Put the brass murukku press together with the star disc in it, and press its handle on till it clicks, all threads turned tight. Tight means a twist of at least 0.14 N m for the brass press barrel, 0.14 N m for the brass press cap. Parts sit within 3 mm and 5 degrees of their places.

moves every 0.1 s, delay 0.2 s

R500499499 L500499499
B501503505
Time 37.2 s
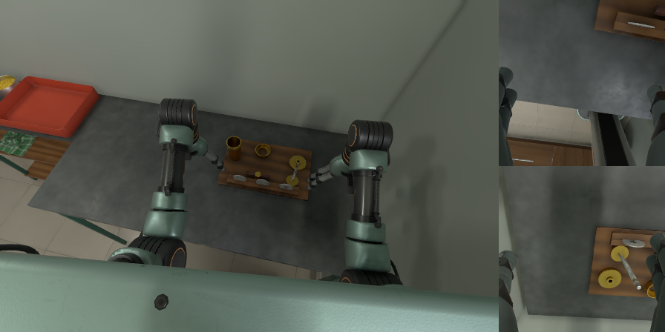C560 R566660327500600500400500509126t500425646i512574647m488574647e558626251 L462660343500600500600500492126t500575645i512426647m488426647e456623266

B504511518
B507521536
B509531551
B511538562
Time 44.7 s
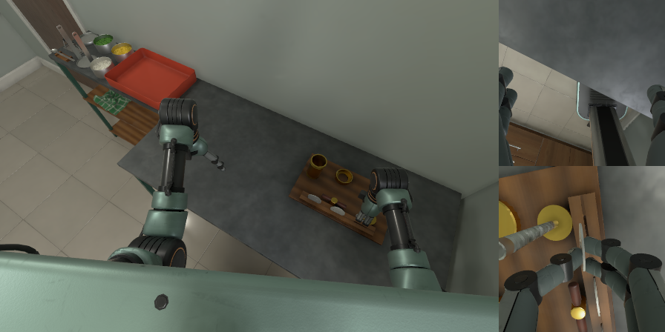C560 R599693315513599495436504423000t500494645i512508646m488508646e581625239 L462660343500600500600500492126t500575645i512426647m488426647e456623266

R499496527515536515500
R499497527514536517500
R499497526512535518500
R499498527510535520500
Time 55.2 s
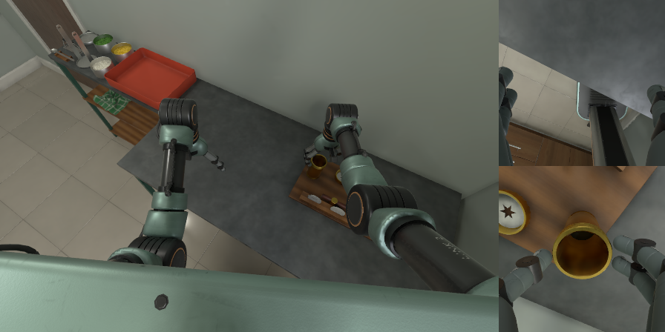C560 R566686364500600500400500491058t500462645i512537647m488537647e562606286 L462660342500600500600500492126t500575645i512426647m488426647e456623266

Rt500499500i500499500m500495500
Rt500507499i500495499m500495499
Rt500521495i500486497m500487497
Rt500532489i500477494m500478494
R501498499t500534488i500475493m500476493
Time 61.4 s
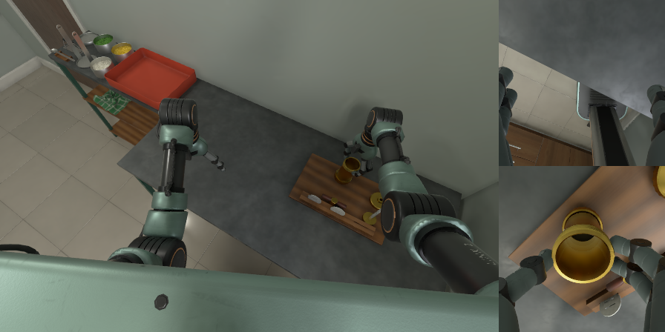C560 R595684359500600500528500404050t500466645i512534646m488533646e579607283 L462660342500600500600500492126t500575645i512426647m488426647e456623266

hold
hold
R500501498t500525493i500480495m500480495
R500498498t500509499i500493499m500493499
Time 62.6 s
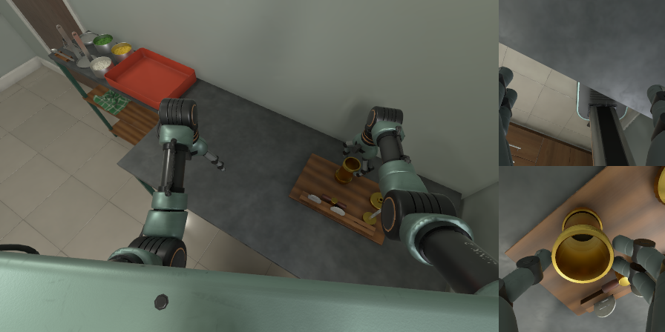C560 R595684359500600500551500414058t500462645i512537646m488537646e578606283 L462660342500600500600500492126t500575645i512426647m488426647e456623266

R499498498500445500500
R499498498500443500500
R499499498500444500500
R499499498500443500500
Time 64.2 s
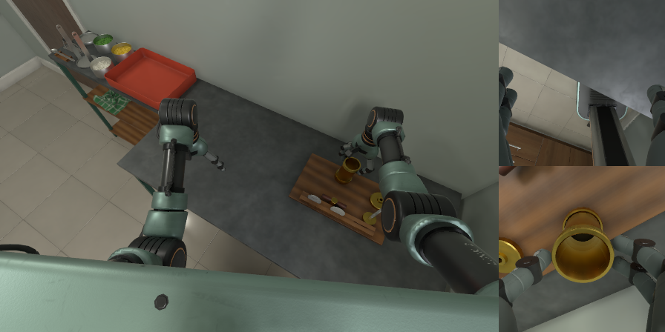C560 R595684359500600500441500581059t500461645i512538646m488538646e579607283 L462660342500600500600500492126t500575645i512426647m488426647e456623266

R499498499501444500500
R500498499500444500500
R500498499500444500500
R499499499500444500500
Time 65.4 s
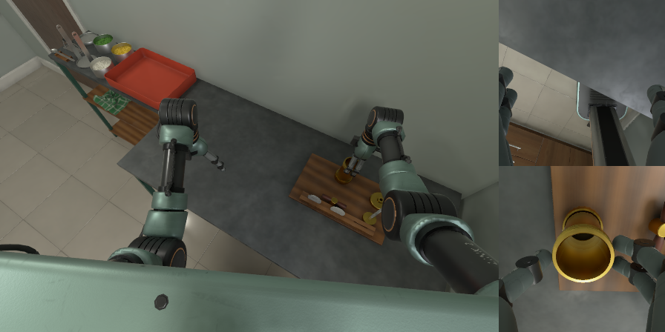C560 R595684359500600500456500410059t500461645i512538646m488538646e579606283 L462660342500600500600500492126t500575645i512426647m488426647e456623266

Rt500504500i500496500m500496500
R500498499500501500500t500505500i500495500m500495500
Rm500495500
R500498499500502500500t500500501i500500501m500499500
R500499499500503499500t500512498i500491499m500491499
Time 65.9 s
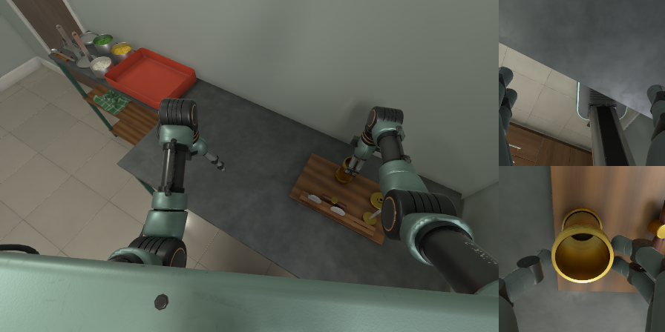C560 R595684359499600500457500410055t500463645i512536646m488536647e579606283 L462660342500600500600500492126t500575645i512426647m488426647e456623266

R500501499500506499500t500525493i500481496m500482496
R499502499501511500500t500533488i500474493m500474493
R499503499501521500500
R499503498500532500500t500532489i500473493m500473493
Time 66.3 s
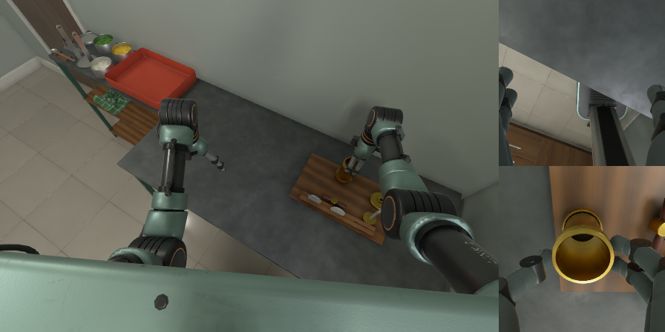C560 R595684359500600500452500412052t500465645i512535647m488534647e578606284 L462660342500600500600500492126t500575645i512426647m488426647e456623266

R499503498500544500500
R499503498500552500500
R499503498500556500500
R499503498500556500500
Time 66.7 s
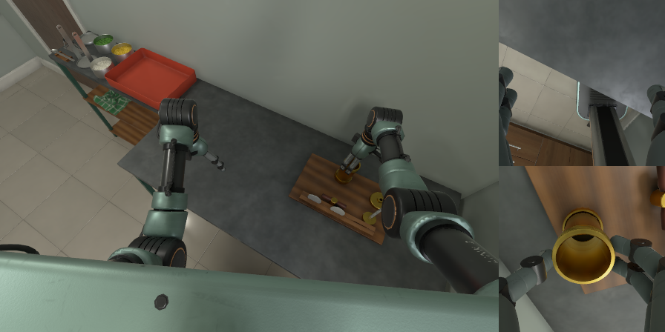C560 R595685360500600500420500440050t500466645i512534646m488534646e579606285 L462660343500600500600500492126t500575645i512426647m488426647e456623266

R499503498500556500500
R499503498500556500500
R499503498500556500500
R499503498500556500500
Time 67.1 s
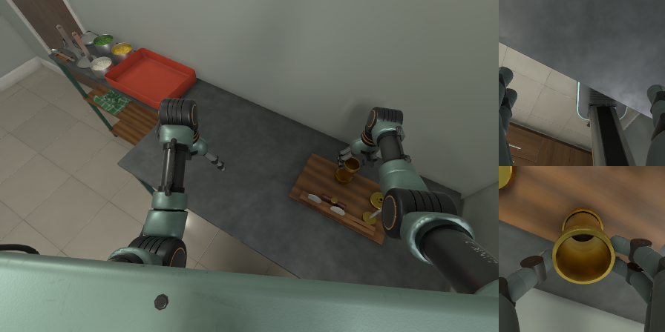C560 R595685360500600500401500515050t500466645i512534646m488534646e579606285 L462660343500600500600500492126t500575645i512426647m488426647e456623267

R499503498500557500500
R499503499500557500500
R499503499499556500500
R499503499499556500500
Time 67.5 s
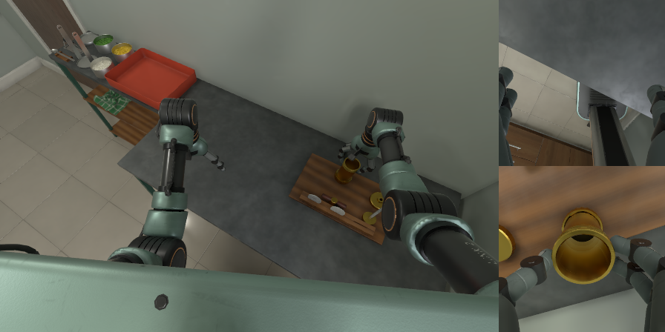C560 R595685360500600501442499582050t500466645i512534646m488534646e579606284 L462660343500600500600500492126t500575645i512426647m488426647e456623267

R499503499500556500500
R499503498500557500500
R499503498500556500500
R499503499500557500500
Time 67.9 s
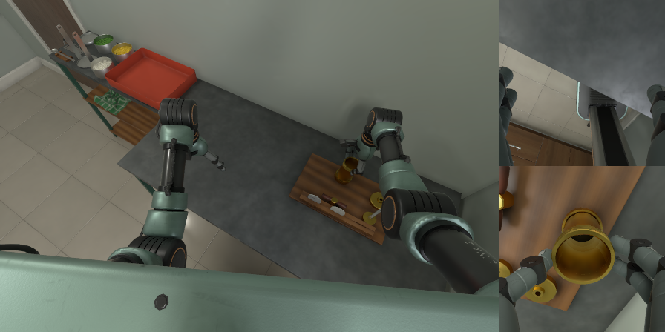C560 R595685360500600500519500598050t500466645i512534646m488534646e579606284 L462660343500600500600500492126t500575645i512426647m488426647e456623267

R499503499500556500500
R499503499499557501500
R500503499499556501500
R500503499500555500500
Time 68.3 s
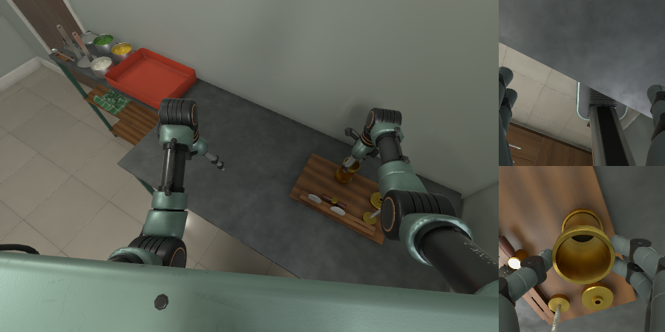C560 R595685360501600500584499555050t500466645i512534646m488534646e578606284 L462660343500600500600500492126t500575645i512426647m488426647e456623267

R499503498500557500500
R500503498500557500500
R500503498500557501500
R500503498500557501500
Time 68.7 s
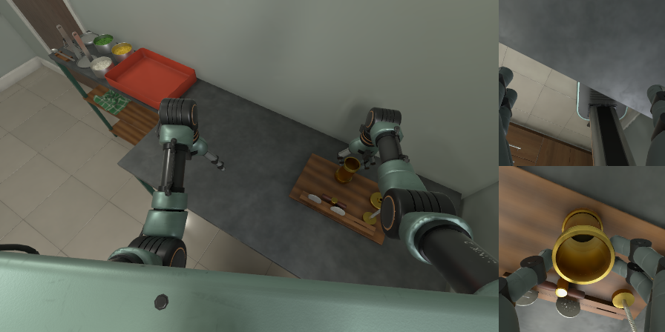C560 R595685360501600500598500478050t500466645i512534646m488534646e578606284 L462660343500600500600500492126t500575645i512426647m488426647e456623266

R500503498500557501500
R500503498499555500500
R500503497500544500500
R500503497500533500500
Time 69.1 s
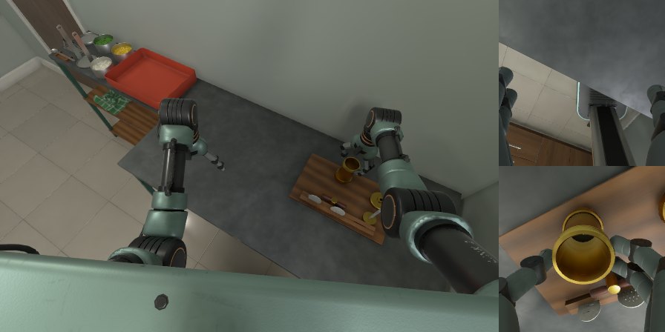C560 R595685360500600500551500414050t500466645i512534646m488534646e578606285 L462660343500600500600500492126t500575645i512426647m488426647e456623266

R500503497500519501500
hold
hold
hold
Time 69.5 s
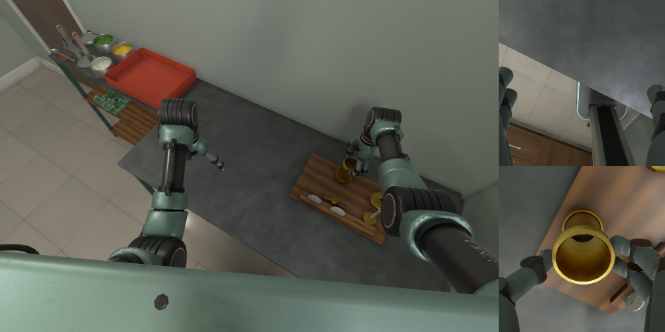C560 R595685360500600500505500400050t500466645i512534646m488534646e579605285 L462660343500600500600500492126t500575645i512426647m488426647e456623266

R499500498t500517496i500486497m500486497
R499498499t500501500i500499500m500499500
R499498499500499500500t500499500i500501500m500501500
R499498499501496500500t500498500i500502500m500502500
R499498499501485500500t500497500i500502500m500502500
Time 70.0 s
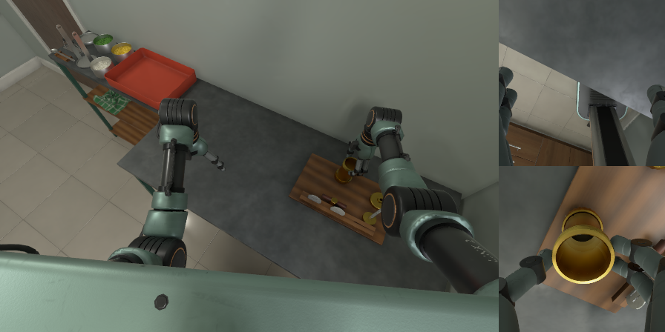C560 R595685360500600499504499400053t500465645i512535646m488535646e578605285 L462660343500600500600500492126t500575645i512426647m488426647e456623266

R499498498500472500500t500498500
R500498498500460500500i500501500m500501500
R499499499500452500500t500499500
R499499499500448500500
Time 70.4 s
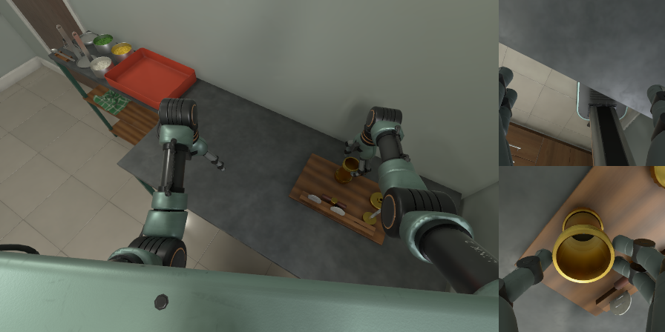C560 R595685360500600500531500405058t500462645i512537646m488537646e578606284 L462659342500600500600500492126t500575645i512426647m488426647e456623266

R499499498500447500500
R499499498500447500500
R499499498500450500500
R499498498501458500500
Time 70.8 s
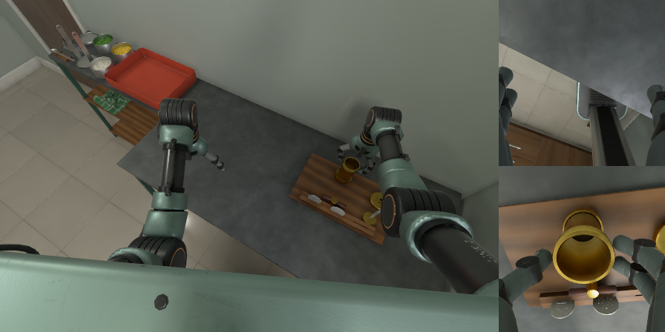C560 R595685360500600499588500452059t500462645i512538646m488538646e578605284 L462660342500600500600500492126t500575645i512426647m488426647e456623266

R500498498500467500500
R500499498500481500500
hold
hold
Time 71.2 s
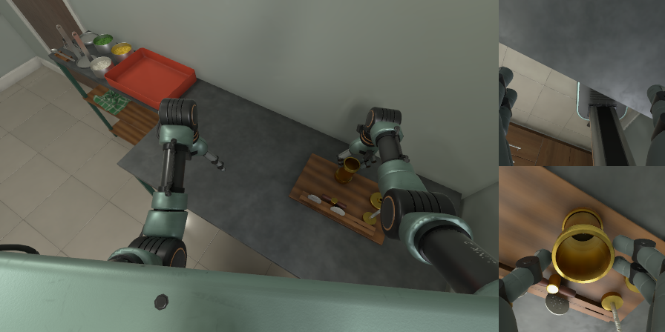C560 R595685359500600499600500506059t500462645i512538646m488538646e578606284 L462660342500600500600500492126t500575645i512426647m488426647e456623266

R500498499500500500500
hold
hold
hold
hold
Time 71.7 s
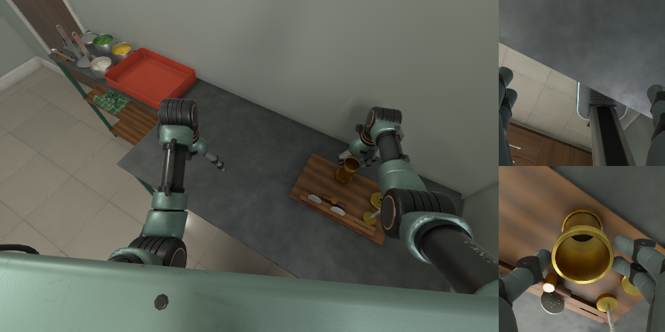C560 R595685359500600500600500508059t500462645i512538646m488538646e578606284 L462660342500600500600500492126t500575645i512426647m488426647e456623266

hold
R498498498
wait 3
Rt500505500i500495500m500495500
R500499499500501500500
R500499499500502500500i500495500m500495500
R499499499500502500500t500505500
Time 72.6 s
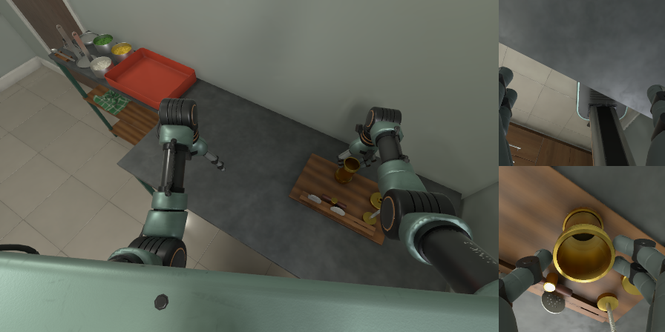C560 R594685359500600499600500508058t500462645i512537646m488537646e578606284 L462660342500600500600500492126t500575645i512426647m488426647e456623266

R499501499501505500500t500518496i500487498m500487498
R499503499501511500500t500530491i500478495m500478495
R500507499500519500500t500532488i500475493m500474493
R500510499499528500500t500533488i500473493m500473493
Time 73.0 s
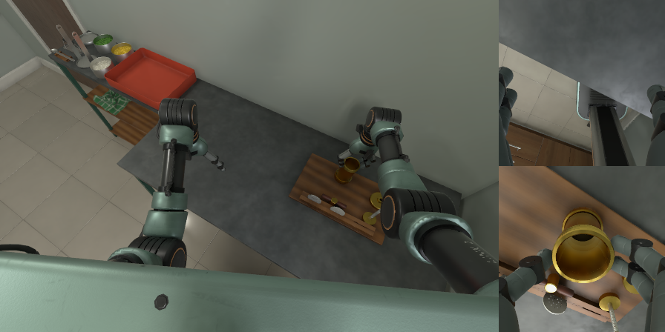C560 R594685360500600500600500504053t500465645i512535647m488535647e578606284 L462660342500600500600500492126t500575645i512426647m488426647e456623266

R500510499500537500500
R500510498500542500500
R500510498499539501500
R500509498499534501500
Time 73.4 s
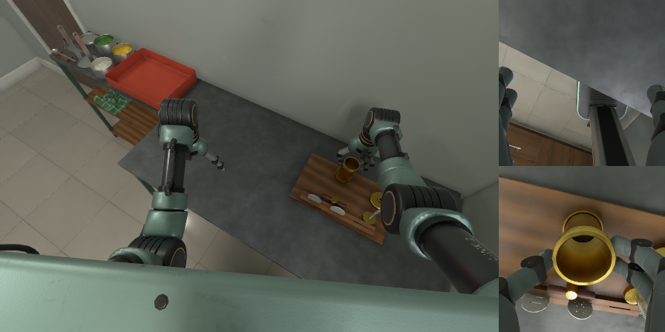C560 R595686361501600500594500466050t500467645i512534646m488534646e579605287 L462660343500600500600500492126t500575645i512426647m488426647e457623267

R500509498500532501500
R500509497500529501500
R500509497500526501500
R500509497499522500500
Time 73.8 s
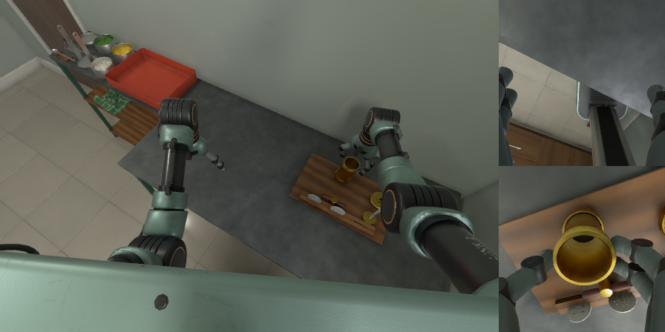C560 R595686361500600500570500428050t500467644i512535646m488535646e579604287 L462660343500600500600500492126t500575645i512426647m488426647e457623268

R500509497500512500500
R499509496500505501500
R500509496
hold
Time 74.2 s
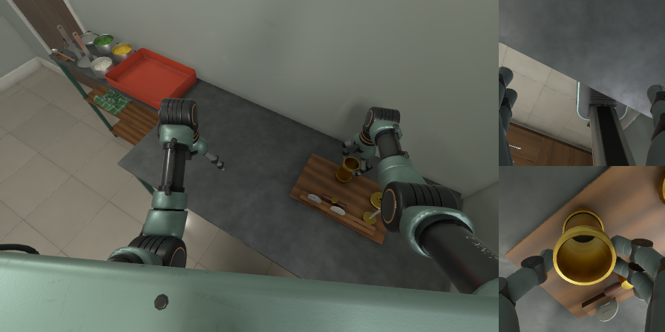C560 R595686361501600500542500409050t500467644i512535646m488535646e579604287 L462660343500600500600500492126t500575645i512426647m488426647e457623267

hold
R500509496500511500500
R500509496500522500500
R500510496500528501500
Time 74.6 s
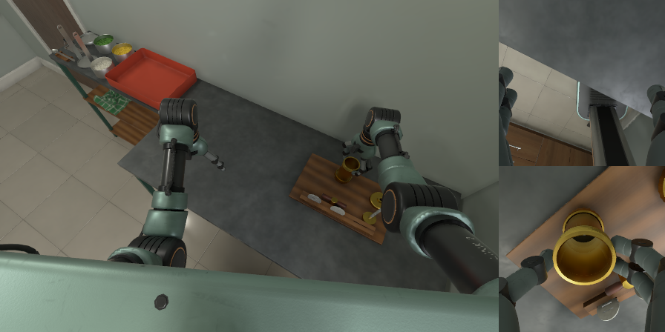C560 R595686361500600500541500409050t500467644i512535646m488535646e579604287 L462660343500600500600500492126t500575645i512426647m488426647e457623267

R499510496499527501500
R499509495499518501500
hold
hold
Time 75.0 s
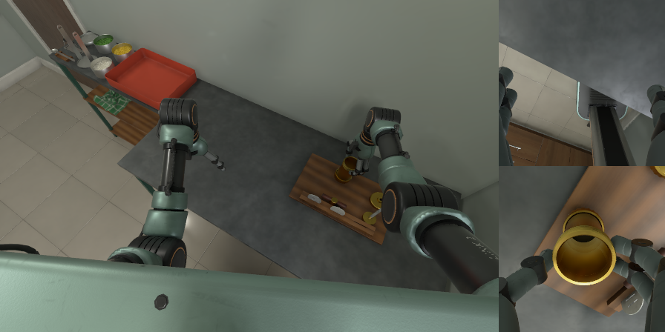C560 R595686361500600501513501401050t500467644i512535646m488535646e579604287 L462660343500600500600500492126t500575645i512426647m488426647e457623267

R499504495t500524493i500480496m500480496
R499499495t500509498i500493499m500493499
R499498495500500500500t500499500i500501500m500501500
R499498496500497500500t500499500i500502500m500502500
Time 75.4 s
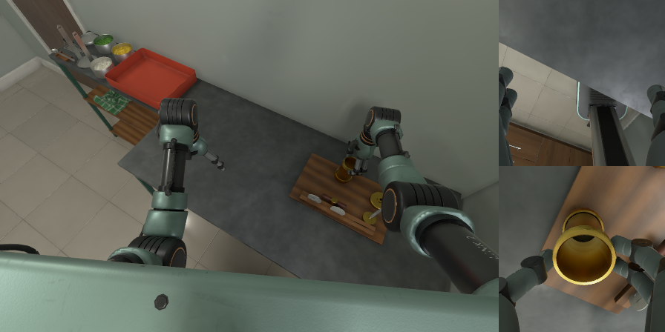C560 R595686361500600500503500400050t500467644i512535646m488535646e579604287 L462660343500600500600500492126t500575645i512426647m488426647e456623267

R499493496500492500500t500498500i500503500m500504500
R499488497500487500500t500498500i500504500m500504500
R500484498501483500500t500498500i500503500
R500483499500483500500m500501500
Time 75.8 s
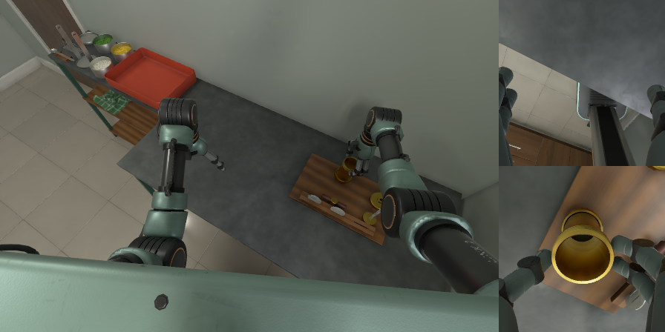C560 R595685359500600500508500400056t500463645i512536646m488537646e578606284 L462659342500600500600500492126t500575645i512426647m488426647e456623266

R500489499500488500500t500498500m500501500
hold
hold
Rt500499501
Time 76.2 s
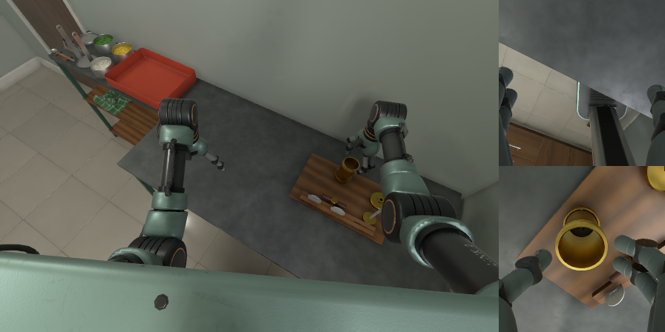C560 R595679360500600500528500404060t500462645i512539646m488539646e579607283 L462659342500600500600500492126t500575645i512426647m488426647e456623266

R500498498500500500500t500504501i500496501m500496501
R501495493500496500500t500512501i500488501m500488501
R503492487500490500500t500512500
R507489481500484500500t500512500i500488500m500488500
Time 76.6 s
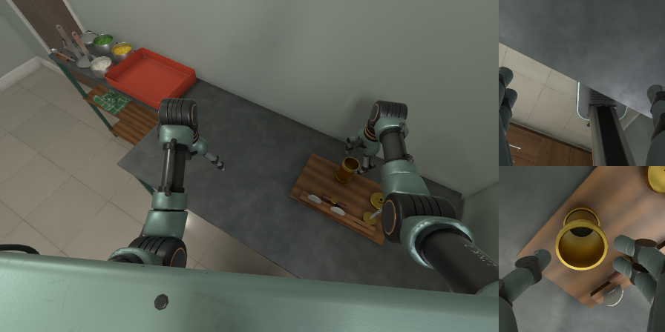C560 R595679359500600500531500405058t500462646i512538647m488538647e579607282 L462660342500600500600500492126t500575645i512426647m488426647e456623266

R509487475500479500500t500505499i500497499m500497499
R511485468500473500500t500514496i500489497m500489497
R513483463500469500500t500503499i500498499m500498499
R514485460500467500500t500511497i500491498m500491498
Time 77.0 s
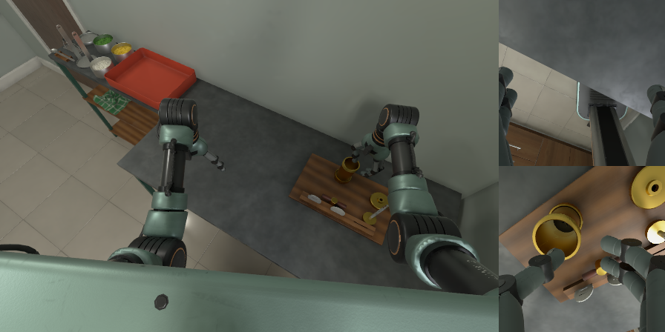C560 R598674351500600500554500416034t500475645i512526646m488526646e582612274 L462660342500600500600500492126t500575645i512426647m488426647e456623266

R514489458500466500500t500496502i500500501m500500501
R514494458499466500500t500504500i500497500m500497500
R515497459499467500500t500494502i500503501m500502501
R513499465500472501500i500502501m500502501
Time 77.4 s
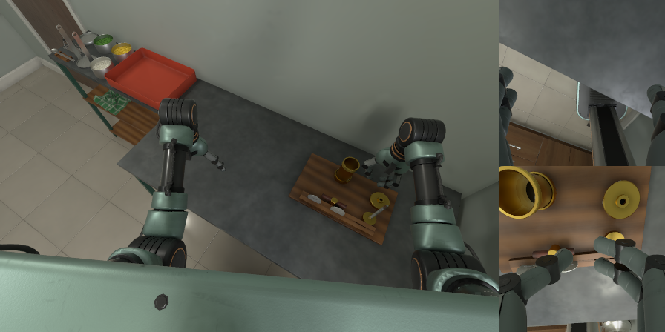C560 R604669335500600500587500450022t500481644i512520645m488520645e590618258 L462660343500600500600500492126t500575645i512426647m488426647e456623266

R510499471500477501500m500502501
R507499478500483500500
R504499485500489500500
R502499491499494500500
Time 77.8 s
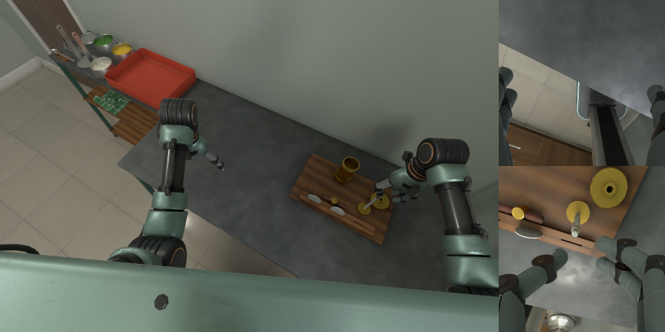C560 R609669321500600500599500487027t500477645i512522646m488522646e601617243 L462660343500600500600500492126t500575645i512426647m488426647e456623267

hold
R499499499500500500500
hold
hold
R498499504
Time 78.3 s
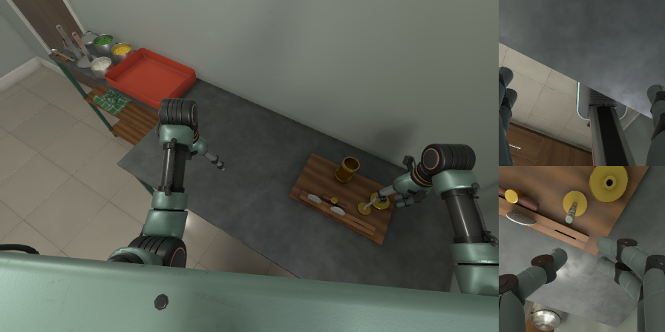C560 R610669318500600500600500495028t500477645i512522646m488522646e604615239 L462660343500600500600500492126t500575645i512426647m488426647e456623266

R496499509
R495499516
R494499518
R494498516
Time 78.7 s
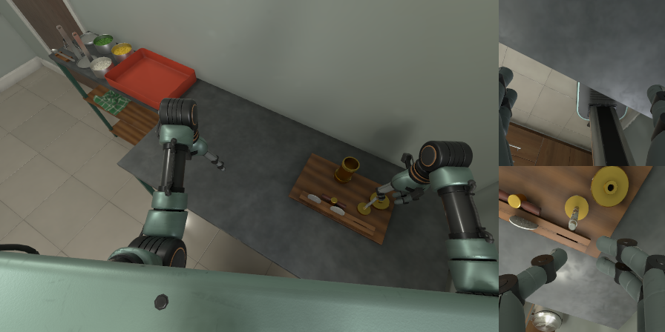C560 R609669321500600500600500495028t500477645i512522646m488522646e602616241 L462659343500600500600500492126t500575645i512426647m488426647e456623267

R495499511
R497499505
hold
hold
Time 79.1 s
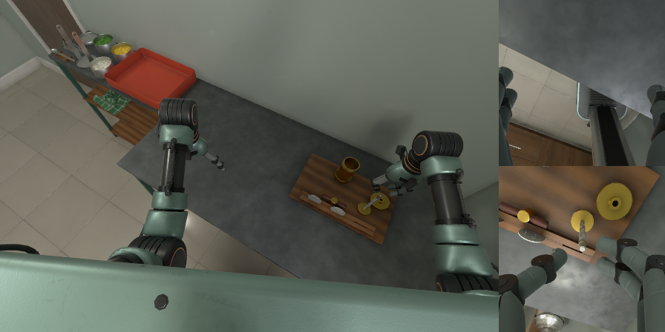C560 R607669326500600500600500495028t500477645i512522646m488522646e598617248 L462660343500600500600500492126t500575645i512426647m488426647e456623266

R500506499t500504500i500495500m500495500
R500515500
R500521500t500505500i500495500
R499520500t500503499i500498499
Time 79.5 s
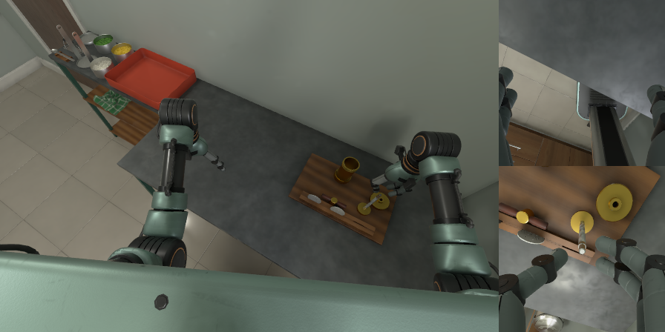C560 R607670327500600500600500495027t500477645i512521647m488521646e597617248 L462660343500600500600500492126t500575645i512426647m488426647e456623266

R499517499t500509497i500493498m500493498
R499512499t500502500i500498500m500498500
R499506498t500506498i500495499m500495498
Rt500496502i500503501m500503501
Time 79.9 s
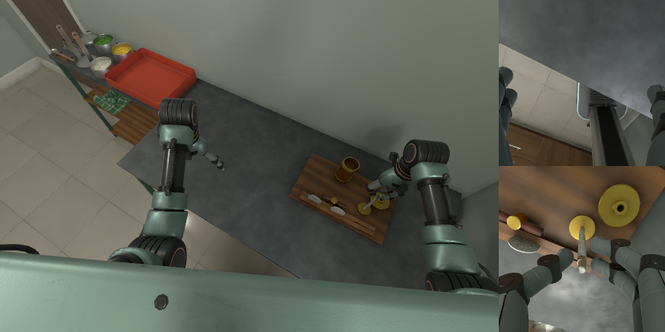C560 R608679327500600500600500495012t500485644i512515645m488515646e594619249 L462660343500600500600500492126t500575645i512426647m488426647e456623266

hold
Rt500496502
Rt500503501i500497501m500497501
Rt500505500
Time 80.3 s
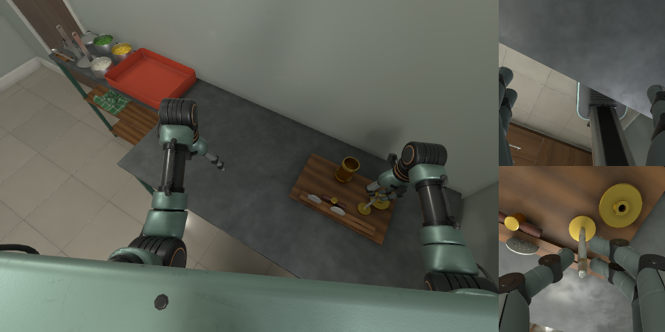C560 R607680327500600500600500495014t500484645i512515646m488515646e594619249 L462660343500600500600500492126t500575645i512426647m488426647e456623266

R500499499t500505500i500495500m500495500
Rt500505500i500494500m500494500
Rt500505500i500494500m500494500
Rt500501500i500495500m500494500
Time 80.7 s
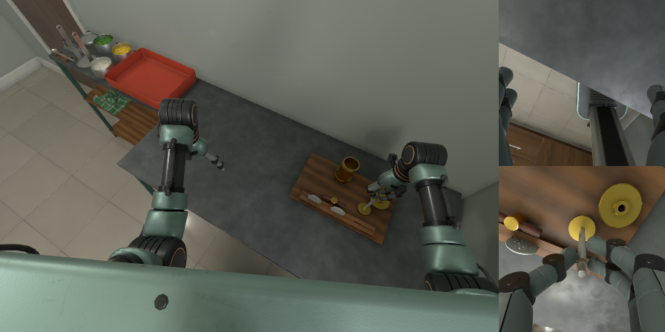C560 R608680327500600500600500495007t500487646i512512647m488512647e594619249 L462660343500600500600500492126t500575645i512426647m488426647e456623266

Rt500502499m500498499
Rt500507497i500497498m500495497
Rt500512495i500494497m500491496
Rt500513494i500493496m500490495
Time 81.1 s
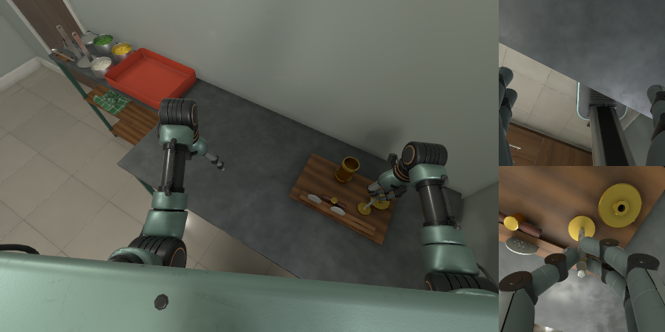C560 R608680327500600500600500495002t500489646i512507647m488510648e594619249 L462660343500600500600500492126t500575645i512426647m488426647e456623266

Ri500494497m500488495
hold
Rm500487495
hold
hold
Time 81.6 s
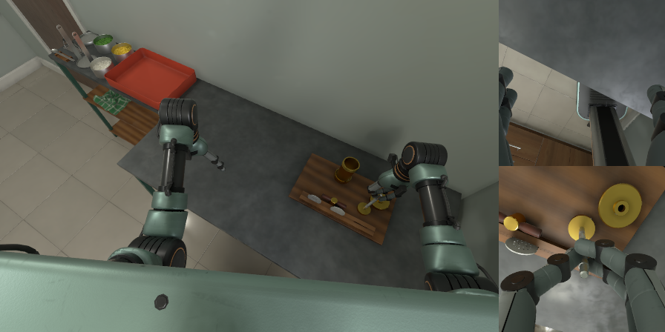C560 R608680327500600500600500495000t500492645i512501644m488510647e594619249 L462660343500600500600500492126t500575645i512426647m488426647e456623266

hold
R499495500500498500500
R499491501500496500500
R498485504500492500500
R497480506500487500500t500511495i500497499m500486494
R495474508500482500500
